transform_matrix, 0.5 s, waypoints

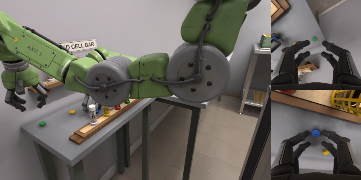R 569 64 821, 23 6 -97, -27 96 0, 32, tips 19 -24 147, 18 24 146, -18 24 146, -18 -24 146. L 612 295 940, 30 -17 -94, 49 87 0, 33, tips 18 24 147, 18 -24 147, -18 -25 147, -18 24 147. Base. Camera 29 509 1191, 51 -77 -38, -83 -55 -1
right matrix: -0.936 -0.267 0.231 0.569 -0.260 0.964 0.061 0.064 -0.239 -0.003 -0.971 0.821; gripper: 0.032; thumb: 0.019 -0.024 0.147; index: 0.018 0.024 0.146; middle: -0.018 0.024 0.146; ring: -0.018 -0.024 0.146
left matrix: -0.819 0.488 0.302 0.612 0.458 0.873 -0.167 0.295 -0.345 0.001 -0.939 0.940; gripper: 0.033; thumb: 0.018 0.024 0.147; index: 0.018 -0.024 0.147; middle: -0.018 -0.025 0.147; ring: -0.018 0.024 0.147
base: 0.000 0.000 0.000

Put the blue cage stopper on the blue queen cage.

right matrix: -0.935 -0.266 0.232 0.569 -0.259 0.964 0.062 0.064 -0.240 -0.002 -0.971 0.820; gripper: 0.019; thumb: 0.019 -0.017 0.146; index: 0.018 0.017 0.146; middle: -0.018 0.017 0.146; ring: -0.018 -0.017 0.146
left matrix: -0.819 0.488 0.302 0.612 0.458 0.873 -0.167 0.294 -0.345 0.001 -0.939 0.940; index: 0.018 -0.025 0.147; ring: -0.018 0.025 0.147
